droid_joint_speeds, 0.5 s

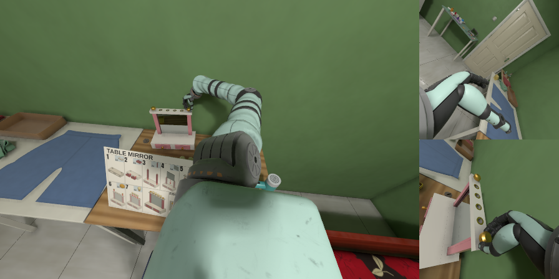R joints -34 79 28 67 107 -53 4, 254 -771 253, -2 0 -100, 86 -51 -1, 20, tips 12 25 104, 18 57 105, 3 57 105. L joints -1 23 -17 141 27 -56 131, 407 108 363, 48 -88 1, -84 -46 29, 81, tips 13 10 103, 18 -89 104, 3 -89 105. Torso joints 328. Base. Head -80 45. Camera 30 -83 720, 9 -70 -71, -98 -17 5

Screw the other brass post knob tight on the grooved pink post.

[0.22, 0.57, -0.82, 0.25, -0.71, -0.62, 3.31, 0.95, 0.003, 0.004, -0.001, 0.000, -0.004, -0.002, 0.002, -0.006, -0.003, 0.01, -0.01, -0.01, 0.00, -0.01, -0.01, 0.00, 0.00, 0.000, 0.000, 0.000, 0.000, 0.000, 0.000, 0.000, 0.000, 0.000, -0.001, 0.000, 0.000, 0.000, 0.00, 0.00]
